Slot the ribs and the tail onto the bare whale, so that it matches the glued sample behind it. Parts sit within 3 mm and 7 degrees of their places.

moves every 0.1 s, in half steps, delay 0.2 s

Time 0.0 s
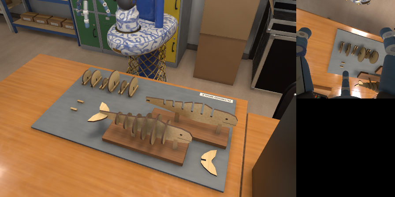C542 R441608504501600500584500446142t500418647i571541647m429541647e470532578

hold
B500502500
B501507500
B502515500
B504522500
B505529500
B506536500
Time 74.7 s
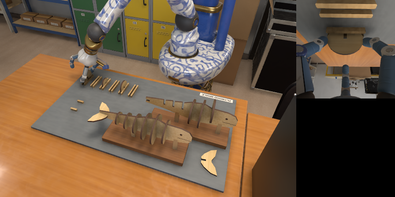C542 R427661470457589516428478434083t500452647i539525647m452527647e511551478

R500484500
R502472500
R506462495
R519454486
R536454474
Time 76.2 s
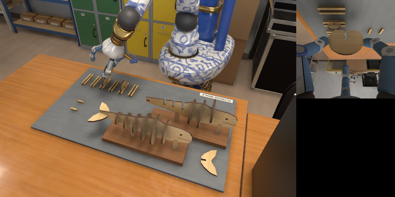C542 R464635444455587517429476434083t500453647i538526647m452527647e538538485

R586476439
R586476439500500502500
R584478439
R586480439
R586482439502500500500
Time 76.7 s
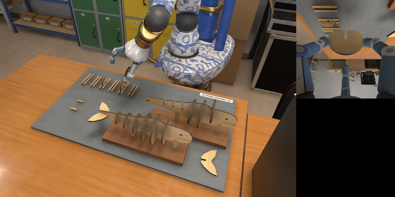C542 R487629428453586518429475434083t500453647i538526647m452527647e545538484

R586482439
R586484437500500502500
R586486439
R586488439
R582490441502500500500
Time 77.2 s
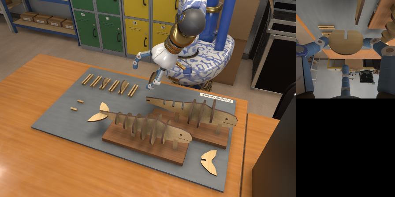C542 R510624412452586519429475434083t500453647i538526647m452527647e551542475

R573494448502500502500
R564500455
R551504465
R537508472
R522510484
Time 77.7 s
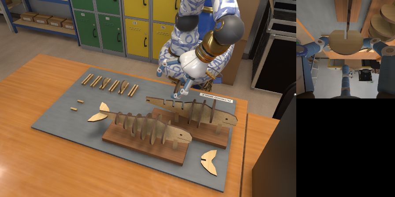C542 R529623399451585520429475434083t500453647i538526647m452527647e557549465

R511510493
R504506498
hold
hold
hold
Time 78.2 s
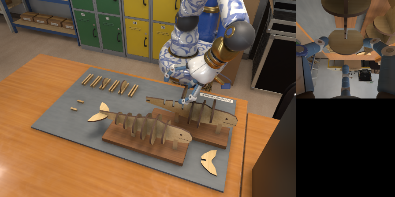C542 R532625397451585520430475434083t500453647i538526647m452527647e559551463

R500508502498500496500
R500516504497500492500
R500522504499498492500
R500526500
R500528500
R500528500
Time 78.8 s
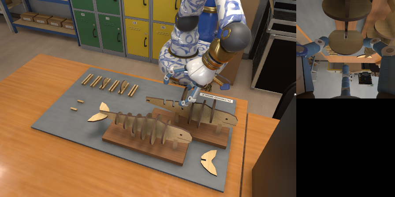C542 R532629397455587518429477433083t500453647i538526647m452527647e558550463

R500524502
R500520500
R500518500
R500516500
hold
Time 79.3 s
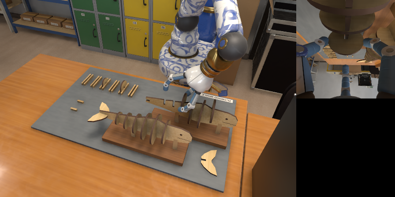C542 R532635397455587519429477433083t500453647i538526647m452527647e558552461

hold
R500500500
hold
hold
R500506500
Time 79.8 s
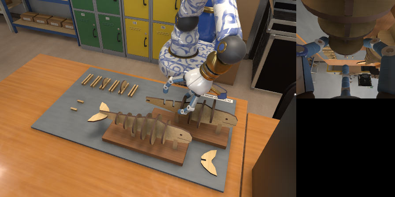C542 R532637397455587518429477433083t500453647i538526647m452527647e558552461

R500514500
R500518502
R500518502
R500516500
R500512500500500498500
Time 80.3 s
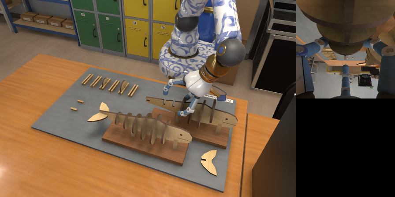C542 R532640397455587518429477433083t500453647i538527647m452527647e558553460

R500506500
hold
hold
hold
Rt500499500i497495500
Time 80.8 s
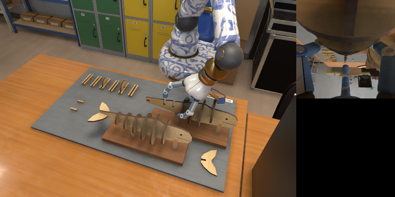C542 R532642397455588518429478433083t500453647i538526647m452527647e558553459

R500496500t500499500i499500500
R500490502i501500500m499501500
R500482502t500499500i502501500m498501500
R498470504t500498500i503501500m497502500
R493458507t500496500i505502500m496502500
R480456520t500494500i507502500
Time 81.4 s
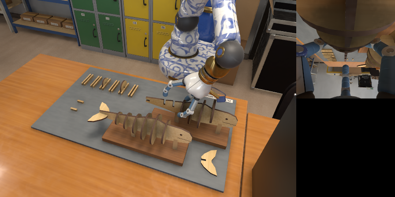C542 R532640398456588518429478433086t500451647i539527647m451528647e558552461

R465460534i506500500m499500500
R449470549498500498500i504499499m502499500
R434480561m503498500
R427492570m504498500
R425504574500502498500i501500500
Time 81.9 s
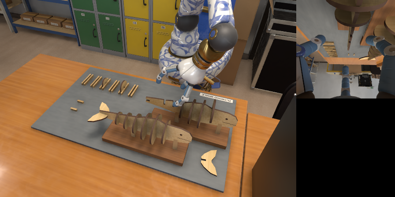C542 R524630406456588517429478433096t500445647i546528647m449529647e553544472

R423512574
R423516574500500498500
R427522572500500498500
R427526572498500498500
R427532570498500498500
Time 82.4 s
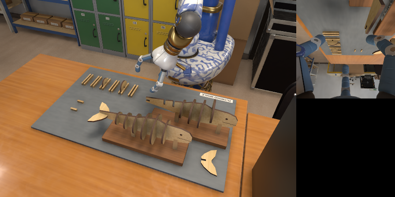C542 R504633425458589517428478434094t500445647i547528647m452527647e547538484

R427536570500500498500
R432540567500500498500
R438542563
R445544554498500498500
R456546543
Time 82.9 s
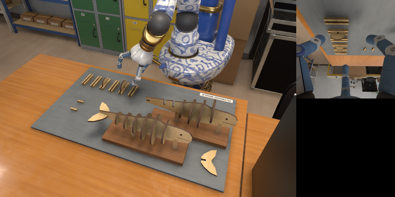C542 R485642443460590515428479434094t500445647i547528647m453527647e542536489

R469542529
R480536518500500500500
R489526511
R496518504
R500508502
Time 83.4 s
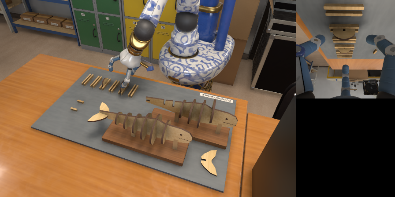C542 R476653452461591515427479434094t500445647i547528647m453527647e538538484

hold
hold
hold
R496508500t500501500i498498500m502499500
R492518503500500498500t500504500i496497500m504498500
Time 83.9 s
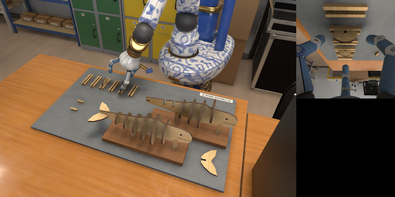C542 R476655452461591515427479434094t500445647i547528647m453527647e538539484

R488528505m504498500
R489532507t500503500i496498500m504497500
R490528505t500504500i496498500m504497500
R492518503t500504500
R496508500t500502500i497498500m503499500
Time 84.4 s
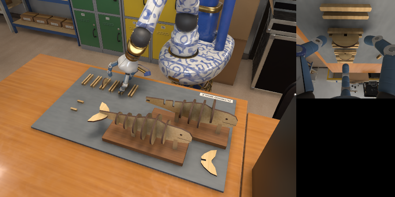C542 R473661453461591515427480434085t500449647i543525647m457525647e535542479

Rt500507499i491495499m509495499
Rt500502500i497498500m503499500
Ri501501500m499501500
Rt500501500i500500501
Rt500504500i494497500
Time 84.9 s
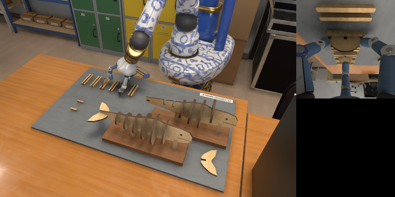C542 R473663453461591515427480434070t500455647i536521646m463521646e535542478

Ri494496500
Ri494496500
Rt500503500i494496500
Rt500504499
Rt500506499
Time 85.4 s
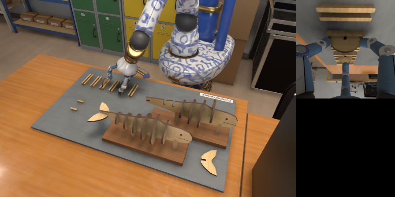C542 R473663453461591515427480434070t500457647i534520647m460523646e535542478

Rt500506498i495496499
Rt500507498
hold
hold
R498492500
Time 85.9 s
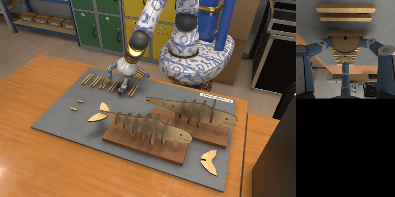C542 R473662453461591515427480434068t500459646i533521648m460523646e535542478

R500482500
R502466500
R505454493
R518444480
R535440464500502502500
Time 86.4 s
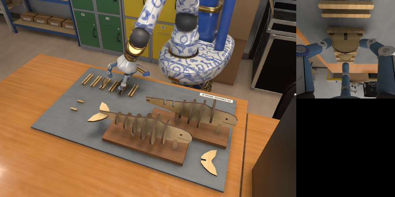C542 R473657453461591515427480434068t500460646i533522648m460523646e536539483

R551438449
R560440438500500502500
R565446429502500502500
R569452427502500504500
R571456426
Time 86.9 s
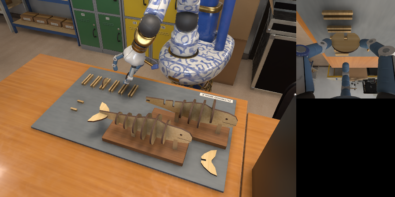C542 R485642441460591514428478435068t500460646i533522648m460523646e543537488

R573458426500500502500
R573462424500500502500
R573468424500502502500
R573472424500502504500
R571476424
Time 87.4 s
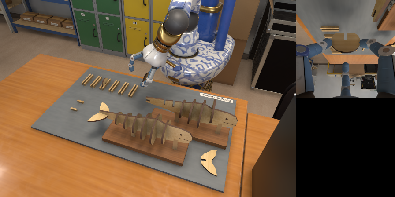C542 R504631422458589516428477435068t500460646i533522648m460523646e548539481

R565482431500500502500
R556490440500498502500
R545498453
R535506464
R520510478500500500500
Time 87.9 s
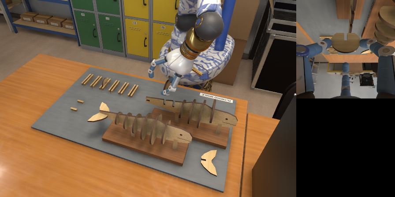C542 R521626404455588516428476434068t500460646i533522648m460523646e553545469

R509512489
R504508498
hold
hold
hold
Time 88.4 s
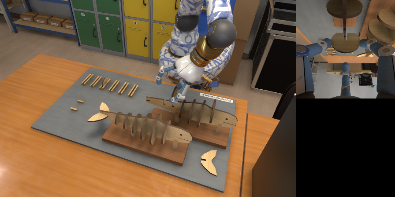C542 R525628400455588517428476434068t500460646i533522648m460523646e554547466

R500508502498498498500
R500516502495498494500
R500520502
R498522502
R500524500
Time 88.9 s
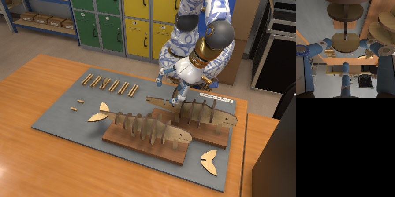C542 R525631400457589514428476434068t500460646i533522648m460523646e554547467

R500524500
R500520500
R500516500
R500516500
R500514500
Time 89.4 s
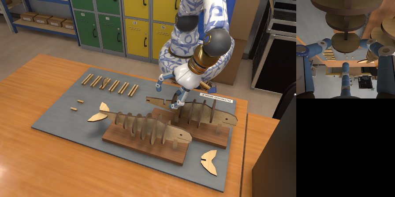C542 R525636400457589515428476434068t500460646i533522648m460523646e554548465

R500508500
hold
hold
hold
R500510500
R500520500
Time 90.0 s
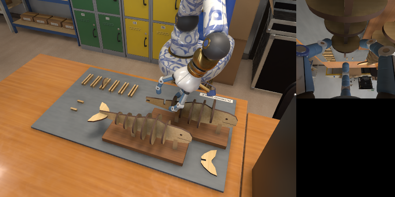C542 R525638400457589515428476434068t500460646i533522648m460523646e554549465

R500522500
R500514500
R500506500
R500502500
hold
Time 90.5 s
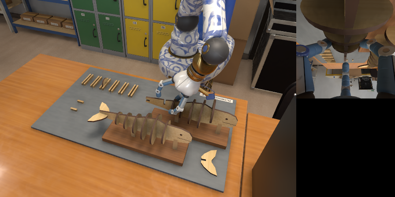C542 R525642400457589515428476434068t500460646i533522648m460523646e554550463

hold
R500498500t500499501i497496499
R500496500t500499500i499499500
R500490500i501500500
R500482500t500500499i502501500m499501500
R496470502t500499500i502501500m498501500
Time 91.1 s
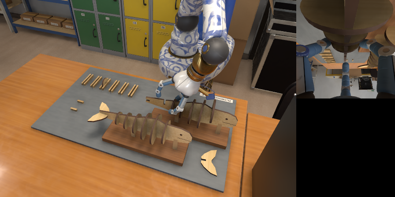C542 R525642400457589514428476434069t500458646i533522648m460523646e554550464

R491462509t500494500i508504499m495503500
R478460520i508503499m496502500
R463464532i506501499m499500500
R443476548t500498501m502499500
R430486559502500502500
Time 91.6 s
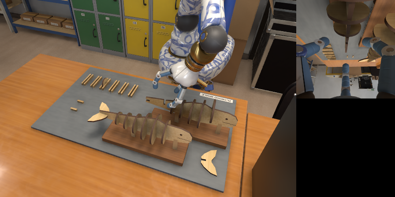C542 R520633404457589514429476434081t500453646i541525647m457525646e552545469

R422498566
R421506568
R419512569
R419516569
R421520568
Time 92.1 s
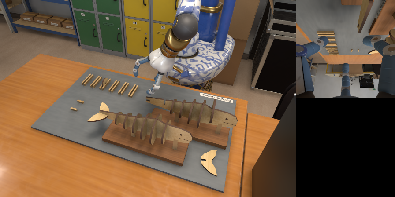C542 R500633421457589515429476434080t500452647i542524647m458524647e547539481

R421524568
R420528566502500502500
R422528566
R422530566
R422534566
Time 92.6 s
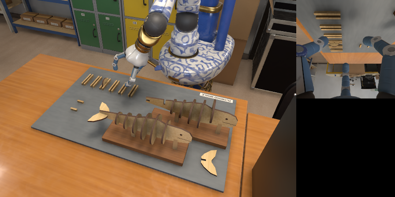C542 R479640438457589515429477434080t500452647i542524647m458524647e541538486

R424538564502502500500
R430538559
R439538554
R448536545
R461532534
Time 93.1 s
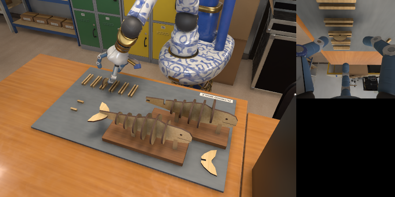C542 R460649455457589516428477434080t500452647i542524647m458524647e533540483

R472528525
R483522514
R493516507
R498508502
hold
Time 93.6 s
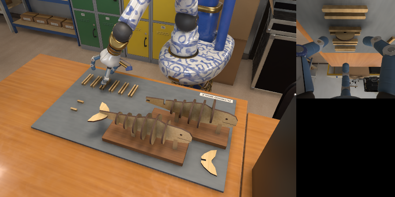C542 R453656460457589516428477434080t500452647i542524647m458524647e528543480

hold
hold
R496506500t500505500i496497500m504497500
R492514501
R490520503t500505500i496497500m504497500
R488524503t500505500i496498500m504497500
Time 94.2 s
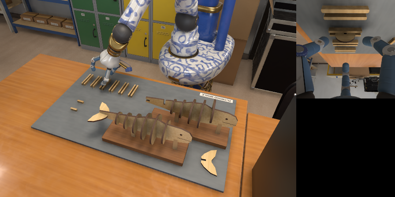C542 R453658460457589516428477434074t500456647i539522647m461523647e527543479

R490520503t500503499i496498499
R492514501t500508498i490495498m510495498
R493506493t500502500i498499500m502499500
R492502481502498498500t500499501i501501501
R491502475510498495500t500497501m497502501
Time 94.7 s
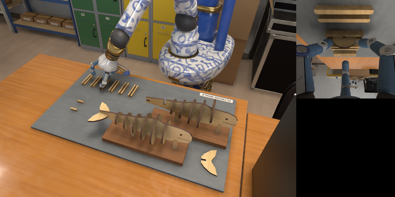C542 R450662460457589516428477434057t500463646i531518645m469518646e524546475

R492506477517500494500e489526467
R494510483527500491500
R497510488531500489500
R500506496521500492500
hold
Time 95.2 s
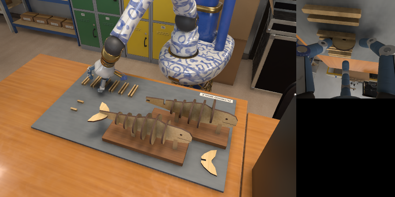C542 R449664456463587532428494431064t500460647i534520647m466520647e520553468

hold
hold
Rt500506500i494496500m492504500
R500500500i496497501m491505501
Ri496497501m491505501
Ri495497501m491505500
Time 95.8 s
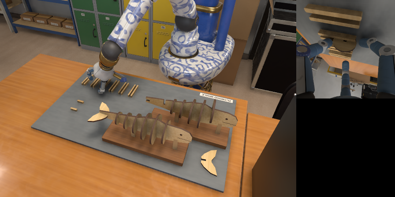C542 R449664456464586535428498431062t500463647i532519647m463522647e520554467

Rt500502500m491505500
Rt500503499i494497500m491505499
Rt500504499i494496499
Rt500505499
Rt500506499
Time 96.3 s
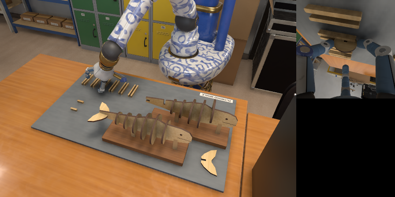C542 R449664456464586535428498431069t500465647i529518649m449529647e520554466

Rm499501500
hold
hold
R500492500
R500482500
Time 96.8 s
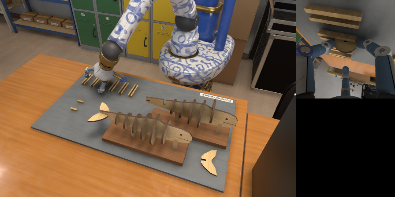C542 R449664456464586535428498431070t500466647i529518649m447531647e520554467

R502468500
R506456495
R520448484
R537444468
R556444454
